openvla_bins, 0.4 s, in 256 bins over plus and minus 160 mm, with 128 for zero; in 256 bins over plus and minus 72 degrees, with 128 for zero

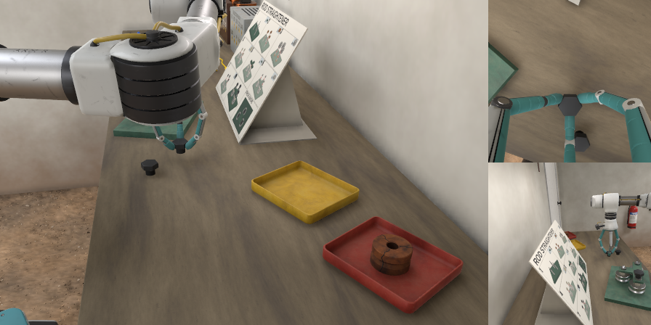R -138 -43 1004, 0 89 46, 10 46 -88, 24, tips 0 -18 198, 16 10 199, -16 10 199. Base. Camera 465, 0 -89 -46

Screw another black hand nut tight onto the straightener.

118 90 159 128 64 94 14 128 128 128 128 128 128 128 128 128 128 128 128
